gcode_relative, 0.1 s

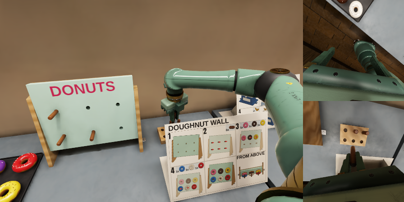R 476 -411 176, 0 -11 -99, -4 -99 11, 15. L 338 310 320, 0 0 -100, 0 -100 0, 110. Base. Head -34 36. Camera 125 -49 629, 67 -45 -59, -56 -83 0

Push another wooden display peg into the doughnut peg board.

T1 G91 G1 X2.3 Y20.2 Z12.4 A-2.6 B-2.3 C1.7 S0.0
